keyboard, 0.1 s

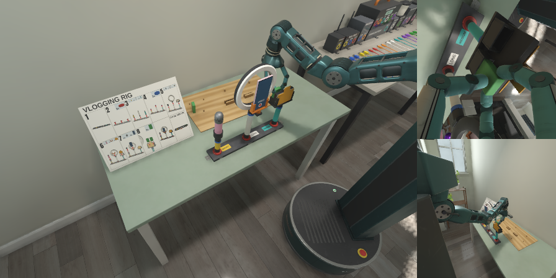R 303 614 834, 24 88 -40, 46 -47 -75, 22, tips 0 -7 144, 22 13 152, -22 13 151. Base. Camera 846, 0 76 65, 100 0 0

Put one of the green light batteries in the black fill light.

> f5 x17
